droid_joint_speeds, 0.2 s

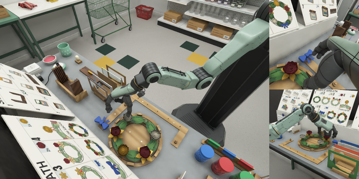R joints 11 35 86 -8 -79 44, 804 -130 109, 28 25 -93, 66 -75 -1, 81, tips 19 6 149, 31 107 150, 8 106 150, -13 48 80. Torso joints 630. Camera 933 227 711, -34 -56 -76, -86 52 1

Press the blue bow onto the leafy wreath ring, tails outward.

[-0.09, 0.35, -0.66, -0.39, 0.20, 0.75, 0.19, 0.000, -0.009, 0.000, 0.000, 0.000, 0.000, 0.000, 0.009, 0.000, 0.000, 0.000, 0.000, 0.000]
